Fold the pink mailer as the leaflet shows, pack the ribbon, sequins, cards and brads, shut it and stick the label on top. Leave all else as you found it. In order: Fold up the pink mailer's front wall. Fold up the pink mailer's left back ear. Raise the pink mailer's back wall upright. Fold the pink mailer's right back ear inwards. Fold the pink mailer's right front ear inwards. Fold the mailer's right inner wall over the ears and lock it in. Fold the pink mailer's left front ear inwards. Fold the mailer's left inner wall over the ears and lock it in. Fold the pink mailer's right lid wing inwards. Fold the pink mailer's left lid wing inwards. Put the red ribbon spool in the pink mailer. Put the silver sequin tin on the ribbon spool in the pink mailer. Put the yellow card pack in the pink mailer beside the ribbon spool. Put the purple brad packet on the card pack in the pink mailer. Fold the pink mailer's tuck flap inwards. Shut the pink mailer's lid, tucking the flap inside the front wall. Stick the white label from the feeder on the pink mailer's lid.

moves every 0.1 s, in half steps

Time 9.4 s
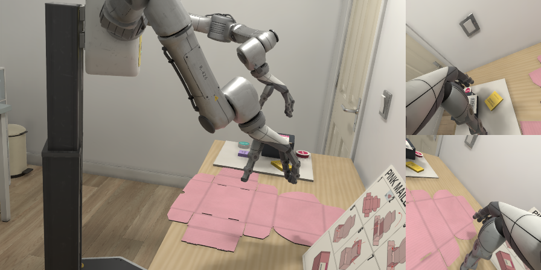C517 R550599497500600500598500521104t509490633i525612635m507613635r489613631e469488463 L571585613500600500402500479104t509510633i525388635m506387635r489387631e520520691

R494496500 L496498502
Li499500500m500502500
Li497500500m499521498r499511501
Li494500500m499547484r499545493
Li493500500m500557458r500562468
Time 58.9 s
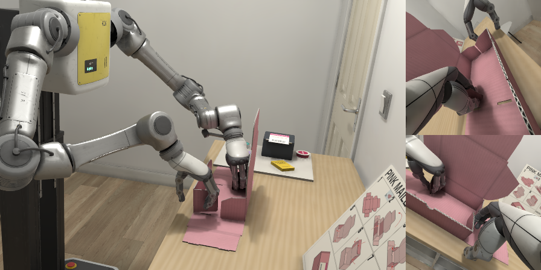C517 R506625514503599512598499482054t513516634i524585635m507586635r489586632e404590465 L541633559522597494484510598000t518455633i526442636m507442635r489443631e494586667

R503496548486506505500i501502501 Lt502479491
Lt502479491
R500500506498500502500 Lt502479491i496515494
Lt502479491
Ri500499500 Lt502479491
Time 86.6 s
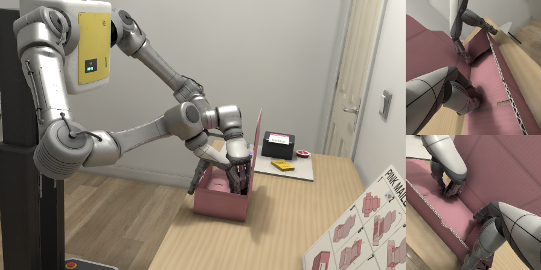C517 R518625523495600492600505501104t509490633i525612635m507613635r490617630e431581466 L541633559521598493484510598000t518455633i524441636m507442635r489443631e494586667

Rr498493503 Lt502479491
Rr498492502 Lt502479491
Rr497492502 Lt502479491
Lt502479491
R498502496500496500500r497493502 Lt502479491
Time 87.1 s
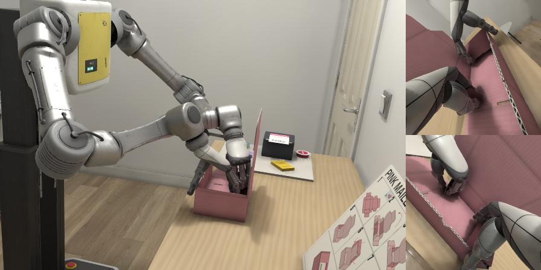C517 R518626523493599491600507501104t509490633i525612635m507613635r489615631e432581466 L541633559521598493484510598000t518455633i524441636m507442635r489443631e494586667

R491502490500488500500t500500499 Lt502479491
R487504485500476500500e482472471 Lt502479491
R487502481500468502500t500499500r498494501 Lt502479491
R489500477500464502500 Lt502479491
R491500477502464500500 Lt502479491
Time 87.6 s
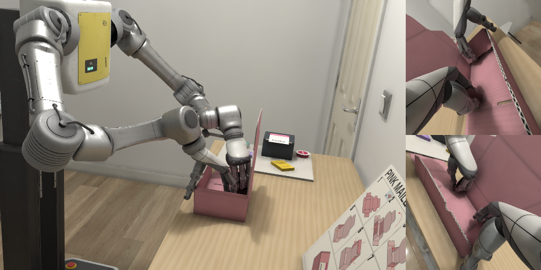C517 R515626520495599489597507524104t509490633i525612635m507613635r488612632e428573459 L541633559521598494484510598000t518455633i524441636m507442635r489443631e494586667

R495500482502474500500 Lt502479491
R499500490500488500500 Lt502479491
Rr500496501 Lt502479491
Lt502479491
Ri500499500m500499500 Lt502479491
R500500498502498500500t501503501i500493501m500495501r500496500 Lt502479491
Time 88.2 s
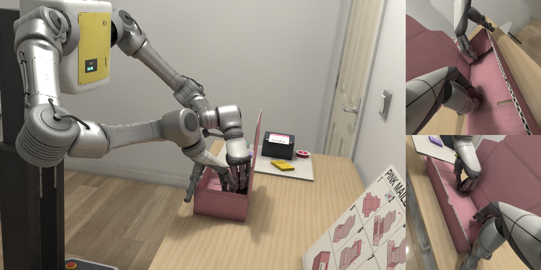C517 R515626517497599489593507536104t509490633i525612635m507613635r488612632e426570456 L541633559521598494484510598000t518455633i524441636m507442635r489443631e494586667

R504500494502490500500t501507501i500490501m500492501r500493500 Lt502479491
R506502494500488498500t502510500i500489500m500490500r500490500 Lt502479491
R506502496500490498500t502510500i500490500m500490500r500488500 Lt502479491
R506502498502492498500t501509500i500490500m500490500r500487500 Lt502479491
R506502498502492500500t501509500i500490500m500489500r499486501 Lt502479491
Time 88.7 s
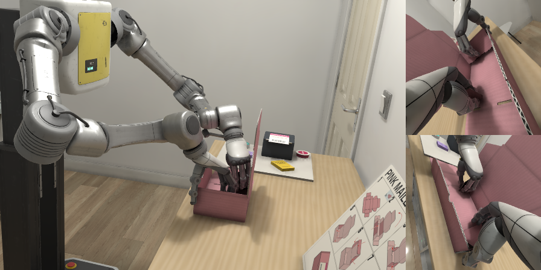C517 R516627517499599490589505544077t511503634i525595635m507598636r490604631e426567455 L541633559521598494484510598000t518455633i524441636m507442635r489443631e494586667

R506502498502494500500t501506500i500490500m500489500r499499501 Lt502479491
R508500498502492500500t500497500i500490500m500489500 Lt502479491
R508502498502492500500i500489500m500490500 Lt502479491
R508502498502492500500i500489500m499500500 Lt502479491
R508502498502490500500i500489500 Lt502479491
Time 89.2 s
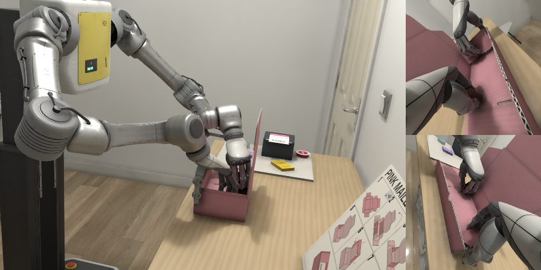C517 R518627516500600492586504551062t511503634i525577635m507585636r489602632e427565454 L541633559521598494484510598000t518455633i524441636m507442635r489443631e494586667

R508500496504488498500i500490500 Lt502479491
R508500498504488500500t500508500i500499499m500494499 Lt502479491
R508500498502488500500t500508500m500494499 Lt502479491
R508502498502486500500t500506500 Lt502479491
R506502498504486500500t499502500 Lt502479491
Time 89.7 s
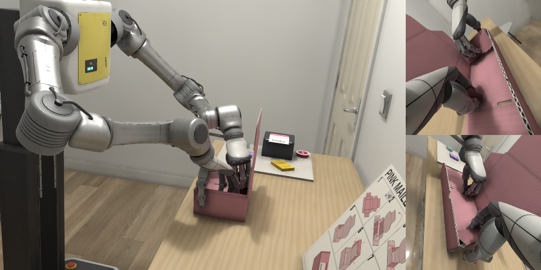C517 R519627515502600495579502561052t512510634i525572635m507585635r489602632e428561453 L541633559521598494484510598000t518455633i524441636m507442635r489443631e494586667

R508500498504486502500t499501500 Lt502479491
R508500498504484502500t499500500 Lt502479491
R510500497504482502500t499500500 Lt502479491
R508500496504482502500t499500500 Lt502479491
R508500496504480502500t499500500 Lt502479491
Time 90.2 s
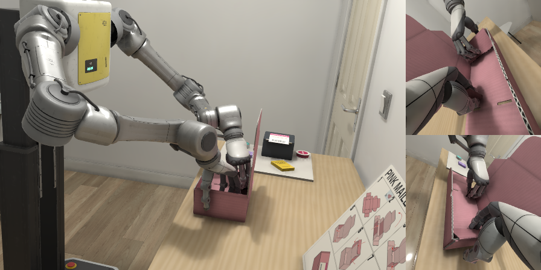C517 R521627515501600499569500572051t512510634i525573635m507583635r489602632e432556452 L541633558521598494484510598000t518455633i524442636m507442635r489443631e494586667

R508500496504478502500t499501500 Lt502479491
R510500497504476504500t499501500 Lt502479491
R510500497502476504500t499500500 Lt502479491
R510500495502472504500t500504500i500496500m500495500 Lt502479491
R510500495504470504500t500504500 Lt502479491
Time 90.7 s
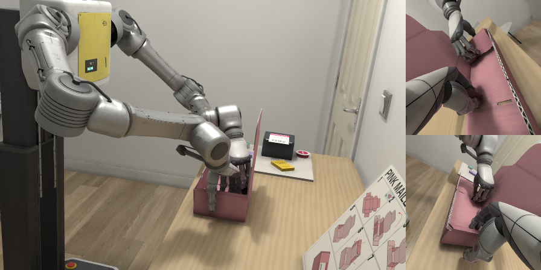C517 R523627513499600502551499586050t512511634i525573635m507581635r489602632e438551453 L541633559521598494484510598000t518455633i524441636m507442635r489443631e494586667

R510500495504468506500t500504500i499495500m500496500 Lt502479491
R510500495504468506500t500505499i499493499m500495500 Lt502479491
R510500497504476506500t500505499i499492499m500495500 Lt502479491
R508500500t500504500i499491499m500495500 Lt502479491
R504500500500498504500t500503500i499491499m500496500 Lt502479491
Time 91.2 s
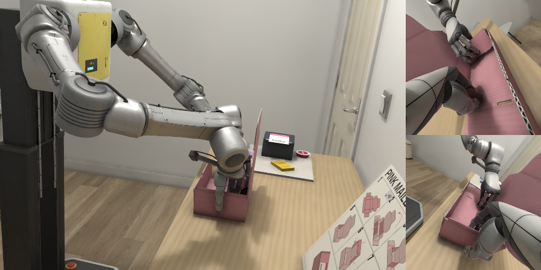C517 R525627513494600506531496595038t513518634i525571636m507575635r489602632e445553458 L541633559521598493484510598000t518455633i524441636m507442635r489443631e494586667

R504500498t500504500i499491499m500496500 Lt502479491
Rt500503499i499492498 Lt502479491
Rt499502500 Lt502479491
Rt499500500m500498499 Lt502479491
Rt499500500 Lt502479491
Rt499500500 Lt502479491
Rt499500499 Lt502479491
Rt499500499 Lt502479491
Rt499500500 Lt502479491
Rt499500500 Lt502479491
Rt499500500 Lt502479491
Rt499500500 Lt502479491
Rt499500500 Lt502479491
Rt499500500 Lt502479491
Rt499501500 Lt502479491
Rt499501500 Lt502479491
Rt499500500 Lt502479491
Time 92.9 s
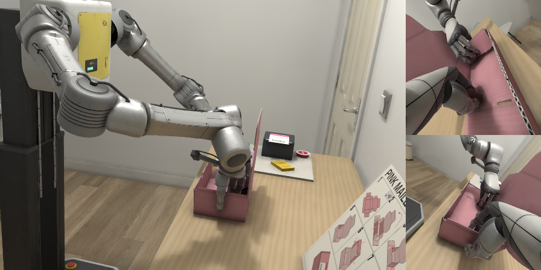C517 R525627514493600506531496595031t514522634i525568636m507571635r489602632e446553458 L541633559521598493484510598000t518455633i524441636m507442635r489443631e494586667

Rt499500500 Lt502479491
Rt499500500 Lt502479491
Rt499500500 Lt502479491
Rt499500500 Lt502479491
Rt499500500 Lt502479491
Rt499500500 Lt502479491
Rt499500500 Lt502479491
Rt499500500 Lt502479491
Rt499500500 Lt502479491
R500506494496500502500t499500500 Lt502479491
R499512490494500502500t499501500e510494503 Lt502479491
R502514492492502502500t499501500e508496504 Lt502479491
R502516496t499500500e508502506 Lt502479491
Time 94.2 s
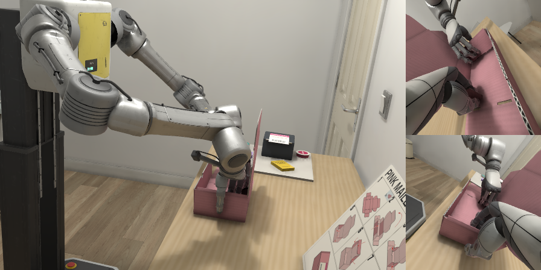C517 R525628513492600503531499595030t514522634i525567635m507571635r489602632e447552459 L541633559521597493484510598000t518455633i524441636m507442635r489443631e494586667

R502514500496500500500t499501500i499494499r500499500 Lt502479491
R500512500496500500500t499502500i499494499m500499500 Lt502479491
R500512498t499503499i499493498 Lt502479491
R500512498t499504499m500499500r500499500 Lt502479491
Rt499504499i499493498m500499500 Lt502479491
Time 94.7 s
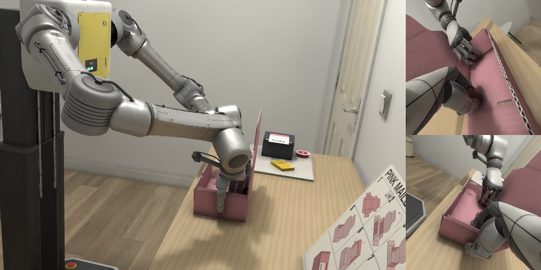C517 R526630513492600502531500595025t514525633i525564635m507570635r489601632e448552459 L541633559521597493484510598000t518455633i524441636m507442635r489443631e494586667

Rt499504499m500499499r500498500 Lt502479491
Rt499504499i499493498m500499499 Lt502479491
Rt500509498i499488497m500494499r500498500 Lt502479491
Rt500510498r500498500 Lt502479491
R500504496498500504500t500511498i498487497m500495500r500498500 Lt502479491
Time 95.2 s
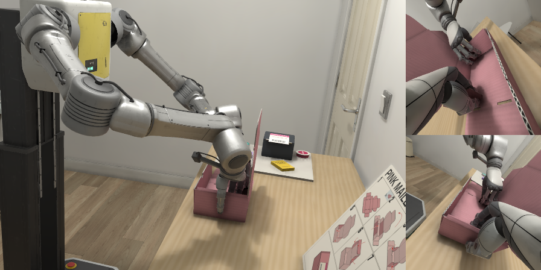C517 R526630513492600502531501595018t515528632i525561635m507565634r489598631e448552459 L541633559521598493484510598000t518455633i524441636m507442635r489443631e494586667

R500502496500500506500t500511498i498488496r500497500 Lt502479491
Rt500512497i498487495 Lt502479491
Rt500513497m499496499r500497500 Lt502479491
R498502498t501516496i497484495m499493498r500497500 Lt502479491
Rt500515496i497485495m500494498r500497500 Lt502479491
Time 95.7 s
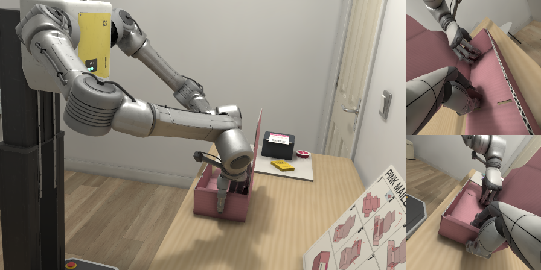C517 R526630513490599503531500595016t515529633i525560636m506564635r489594631e448552460 L541633558521598493484510598000t518455633i524441636m507442635r489443631e494586667

R498502498498500502500t500514497r500497500 Lt502479491
Rt500513497 Lt502480492i498514494
Rt500513497i497487495r500497500 L498518508t501490497i499507498m500503499r500502499
Rt500513497m499496499 L498502508t500501500i499500500m500501500r500499500
Rt500512497i498487495r500497500 L498486506i500499500m500499500
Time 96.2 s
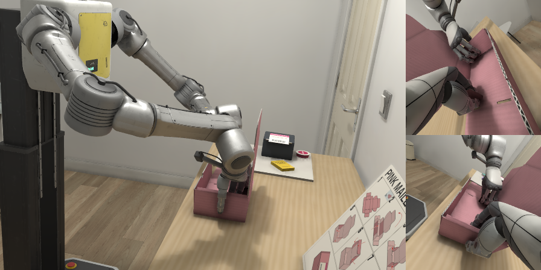C517 R526630513489599503531501595016t515529633i524559636m506563635r489590631e449552460 L541633559520598495484509598000t517457633i524441636m507441635r489441632e494586668

Rt500512497 L500468504
Rt500512497m500497498r500497500 L496450502t500499499m500499499r500500499
Rt500513497 L490442503t500500499i500498500r500500499
Rt500513497i498490496m500498499r500497500 L486440503t499504500i500494500m500495500r500496499
Rt500514497m500499500 L486442505t498511500i500490499m500491500r500491499
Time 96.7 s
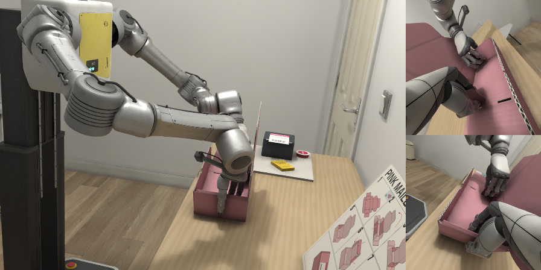C517 R526630513489599503531501595015t515528634i525557635m506561634r489586631e448552460 L539620560521598495484508598008t517461633i524436636m507437635r489436631e497582669

Rt500514496r500497500 L486442505t497516501i500489500m500489501r500490499
Rt500512497i497489497m500496499 L488444503t498515501i500489500m500489501r500487500
Rt500510498i498490497m500497499r500498500 L490458503t498511500i501490500m500489500r500489500
Rt500512497i498489496m500496499r500498500 L494480502t499505500
Rt500514497i498488496r500497499 Lr500497500
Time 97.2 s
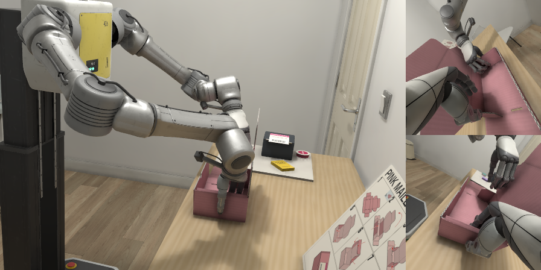C517 R526630513489599502531501595014t515529633i526556636m506561635r489582631e448552460 L537610560521598495484508598042t514479634i525421635m507420635r489420631e500578671

Rt500515496i497489495
Rt501515496i497489495r500498500 Li500499500
Rt501515496
Rt500515497r500498500
Rt500515497 L496498502
Rt500515497r500498500
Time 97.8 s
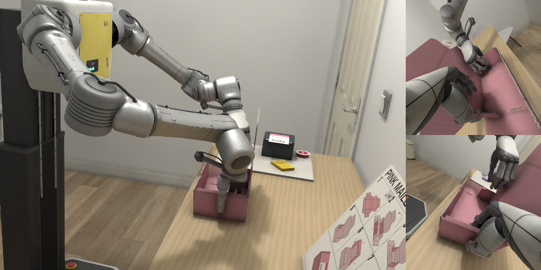C517 R526630513489599502531501595013t515529634i526556636m506560635r489579631e448552460 L537610560520598495484508598043t514479634i525420635m507420635r489419631e500578671

Rt500515496
Rt500515496i497488496 L498498502
Rt500514496r500498500
Rt500514496i496488495 Li500510500m499509500r500509500
R498502502t501514496 Li502510500m500511499r499512499
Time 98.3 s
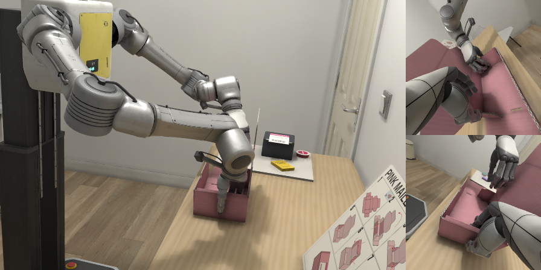C517 R526630513489599502531501595012t515529633i525556636m506560635r489576631e448552460 L537610560520598495484508598038t514479634i525425636m506425635r489425631e500578671

Rt501515496r500498500 Li499517496m499516494r498516495
Rt501514496 Li498516495m499516493r499516494
Rt500514496 Li497516494m499515492r500515493
Rt500514496r500498500 Li498515492m500514491r501514492
Rt500514497 Li498515492m500513490r501513491
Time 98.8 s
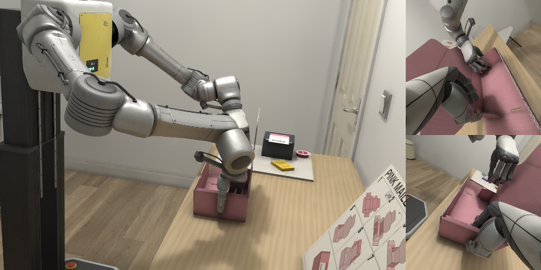C517 R526630513489599502531501595012t515529633i524556636m506560635r489573631e448552460 L537610560520598495484508598012t514479634i523451626m506450623r488450620e500578671

Rt500514497 Li498514490m500512489r501512490
Rt500514497r500498500 Li499510492m500511489r502511490
Rt500514496 Li499505494m500510488r502510489
Rt500514496 Li499503495m500509488r501510488
Rt500514496r500499500 Li500502495m500506489r501509488
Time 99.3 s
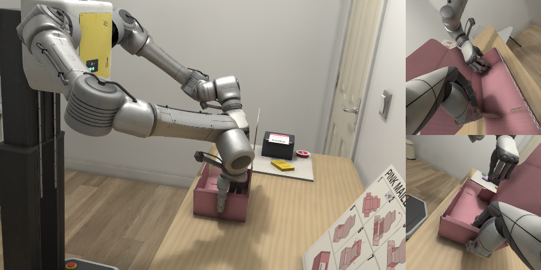C517 R526630513489599502531501595012t515529633i524556636m506560635r489571631e448552460 L537610560520598495484508598000t514479634i520464614m506467603r490468602e500578671

Rt500514497r500499500 Li500502495m500503492r500506489
Rt500514497r500499500 L494498494500502500500i500502496m500501494r500503492
R498500500t500514497r500499500 L476498469498510502500t500499500i500501496m500499495r500501494
R496500496500502500500t500514496r500499500 L459500444496516502500i500501495m500499495r500500495
R493502490t500514496r500499500 L448500431496520502500i500501495m500499495r500499495
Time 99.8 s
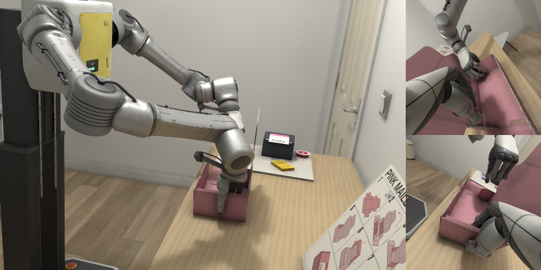C517 R526630512489599502531501595012t515530633i524556636m506560635r489570631e448552459 L533610554519598493490509599000t514479634i521467607m506468593r490472590e501578666

R489500487500504500500t499513497r500499500 L446500429496522502500i500501495m500499495r500499495
R487500483500504500500t499513497r500499500 L446496429496522502500i500500495m500498495r500498495
R487500481498506498500t499512497 L448498431496522502500i500500495m500498495r500498495
R487500479498506498500t499512497r500499500 L448498431494522502500i500500495m500498495r500498496
R485500479500506500500t499512497 L448498431494520502500i500500495m500498495r500498495
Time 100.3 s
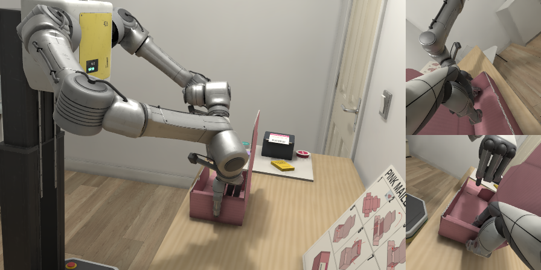C517 R523630508489599502535502594011t515530633i524556636m506560635r489568631e444551457 L519610535515598486509512599000t514479634i521468598m506465585r490470581e502578652

R485500479500506500500t499512497r500499500 L448500429494520502500i500500495m500498496r500498496
R487500481500506500500t499512497 L454500427496518502500i500500495m500497496r499498496
R489500483t499512497r500499500 L461502424496512502500i500499495m500498496r499498496
R489500487500504500500t499512497 L469502420498508502500i500499496r499497496
R491500490t499512497r500499500 L475506419i500499495r500498497
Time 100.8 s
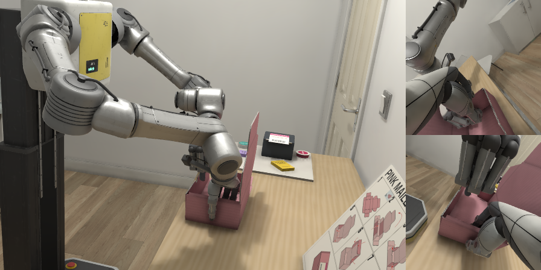C517 R520630503489599503539502592011t515530633i524556636m506560635r489567631e440550454 L507611512510598482522515596000t514479634i521467589m506462578r489465573e501577634

R494500494t498512497 L481504425i500499495
Rt498512497r500499500 L487502455i500499495
Rt498512497 Li500498496
Rt498512497r500499500 Li500498496
Rt498512497 Li500498496
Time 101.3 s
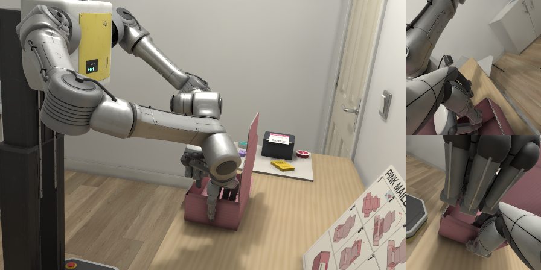C517 R520630502489599503539502592011t515530633i524556636m506560635r489565631e439550453 L505612504510598482522515596000t514479634i521464582m506462578r489465573e499575623

Rt498512497i498488495 Li500498495
Rt498512497r500499500
Rt498512497 L502516502
Rt498512497 L506542502500504498500
Rt498512497r499499500 L506554502
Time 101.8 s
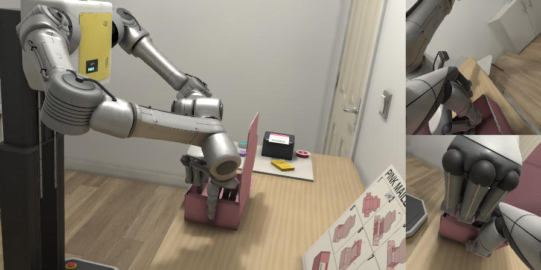C517 R520630502489599503539502592011t515530633i525556636m506560635r489564631e439550453 L506618504511598482524515596000t514479634i521462578m506462578r489465573e498577623

Rt498512497 L504548502498502500500
Rt498512497i497488495r500499500 L498538502
Rt498512497 L498528502
Rt498515496i496485494m500494498r500499500 L498522504
Rt498515496 L500522508m500499501
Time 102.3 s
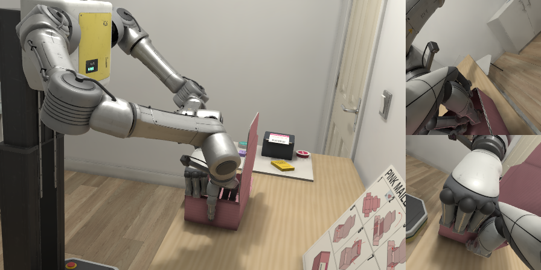C517 R520630502489599503539502592010t515531633i525555636m507559634r489563631e439550453 L507625503510597480524517596000t514479634i521462577m506462577r490465573e496580623

Rt498515497m500495499r500499500 L501528510502500500500i501500502m500499503
Rt498514497i499489496m500498500 L501530510i501500503m500499504
Rt498513497m500498500r500499500 L501532510i500500505m500498506
Rt498513496 L500530508i500500507m500498508
Rt498513496m499498499r500499500 Li499500507m500498509
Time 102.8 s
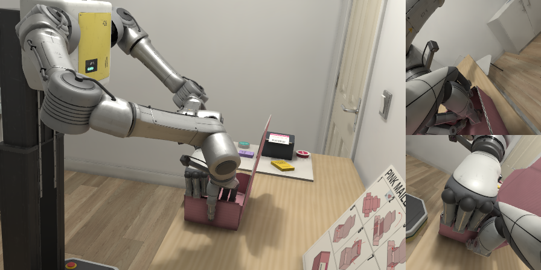C517 R520630502489599502539502592005t515531633i525551635m507555634r489562631e439550454 L507625504510597480524517595000t514478634i521462578m506462578r490465573e496580624

Rt498511497i497492497
Rt498511498m500499499 Li499500504m499498507
Rt498512497r500499500 Li499500502m499498506
Rt498512497 Li500499500m500498504
R500504502t497511497i498494497 Li500499499m501498503
Rt497511498 L498532506i501500498m501497502
R500506502t497511497 L500534506i501501499m501498503
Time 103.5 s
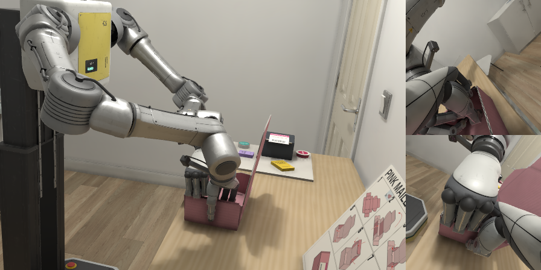C517 R520630502489599503539502592006t515530634i524550634m506555634r489560631e439550454 L507625504510597480524517595001t514479634i521461577m506461577r490465573e496580624

R500510502t497512497r500499500 L500536508i502502500m501499504
R500510502t498513496 L501538510i501503503m501500506
R500512500t498515496 L501540510i500502504m500500508
R500512500t498516496i499494498r500499500 Li498502505m499500508
R500512500t498518495m500499499 L501540510i497501505m498499508
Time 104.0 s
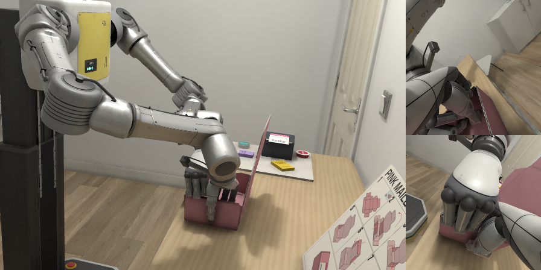C517 R520631502489599502540502592005t515530634i524549634m506554633r489559631e440551454 L507625504510597480524517595000t514478634i522463577m506462577r490465573e496580623

Rt498518495r500499500 Li497500505m497499508
Rt497515496m500499500 Li497498504m498498508
R500510502500500500500t497514496r500499500 Li499497503m499497507
Rt497515496 Li502497502m502497506
Rt496513496i498494497 Li504497502m503497505
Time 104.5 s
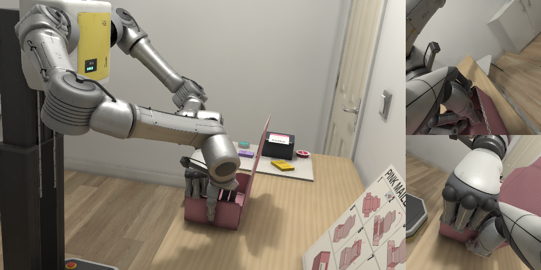C517 R520631502489599502540502592005t515531633i524550634m507554634r489558631e440551454 L507626504510597479524518595001t514479634i519461578m504462578r489465572e496580624

Rt496512497i498495498r500499500 Li503498502m503498504
R500506502t498506499i499497499m500499500 Li503500503m503499504
R500502502t500500501i501500500m500500499r500501500 Li502502504m502501504
R500490500502496500500t500499500m500501500 Li501503504m500503504
R498476496502488500500i500501500r500502500 L503538510i498502504m497503504
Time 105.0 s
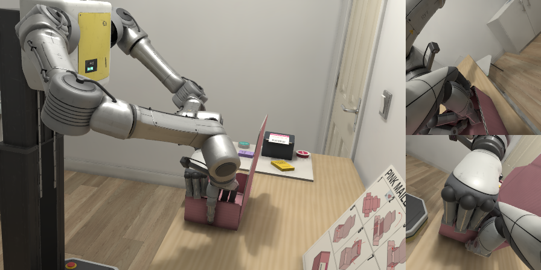C517 R519631502489599502539502592008t515528634i525550634m507555633r489558631e440551454 L507626504510597479525518595000t514479634i524463577m508462578r490465572e496581624

R498458492502482500500t500500499i500502500m500502500r500502500 L503538512i496502504m496503504
R497442490502478500500t500499499i500502500m500502500r500502500e508468496 Li496500503m496502503
R503428484504484494500t499496500i500506500m500506500r500506500e501464490 L503538514i497498503m497500503
R509422479507492488500t499494500i500510498m500513501r500511500e483466483 Li499497503m499497502
R510440473513498479500t499496501i500518498e469480480 Li501496502m501495501
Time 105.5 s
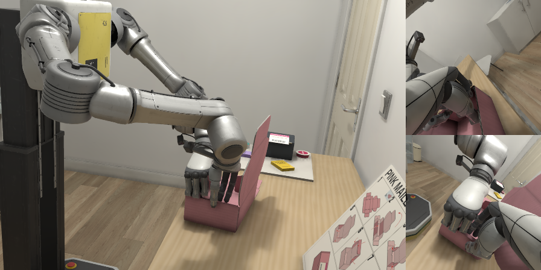C517 R520616499494600504526498597019t514525633i525558635m507563634r489566631e438544452 L507626505510597479525518595000t514479634i519462578m503463578r489465572e496581625

R514470469516500473500t500500501i500518499m500508501 Li503496502m503495501
R513498475513500477500i500509502m500503501 Li504497502m503496501
R509510485t500503500i500500502 Li503500503m503499503
R504518498t500503500i500497501 Li502502504m503502505
R502522500t501503500 Li500503503m502503504
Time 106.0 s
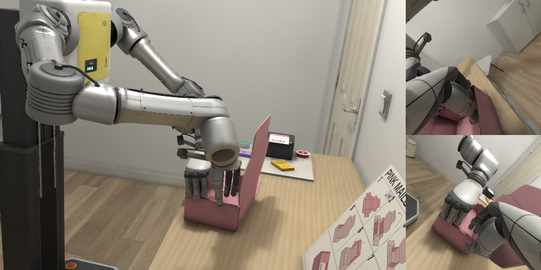C517 R522614494508599512524486596028t515526634i525571636m507571635r489571631e433546449 L507626505510597479525518595003t514479634i524460577m507459577r489465572e496581625

R500524500t500503500 Li497504502m500504503
R502524500t500503500 Li496504501m497504502
R502520500 Li496503502m496503503
R502516502 Li496500503m496501504
R500512502t500501500 L503538510i498498503m497498504
